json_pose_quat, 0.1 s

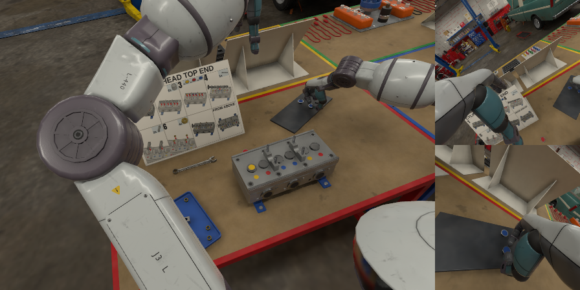R 882 -367 19, -1 -1 -100, 100 -1 -1, 6, tips 24 39 133, 26 77 135, 8 54 93. L 804 -16 438, 0 0 -100, -100 0 0, 119, tips 22 14 152, 30 -130 154, 6 -130 154. Base. Camera 169 248 752, 66 -16 -73, -32 -94 -9
{"right": {"position": [0.882, -0.367, 0.019], "rotation": [0.001, -0.710, -0.705, 0.004], "gripper": 0.006, "thumb": [0.024, 0.039, 0.133], "index": [0.026, 0.077, 0.135], "middle": [0.008, 0.054, 0.093]}, "left": {"position": [0.804, -0.016, 0.438], "rotation": [0.000, 0.707, -0.707, 0.000], "gripper": 0.119, "thumb": [0.022, 0.014, 0.152], "index": [0.030, -0.130, 0.154], "middle": [0.006, -0.130, 0.154]}, "base": [0.000, 0.000, 0.000]}

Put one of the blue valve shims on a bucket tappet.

{"right": {"position": [0.882, -0.367, 0.020], "gripper": 0.003, "thumb": [0.024, 0.040, 0.133], "index": [0.026, 0.072, 0.135]}}
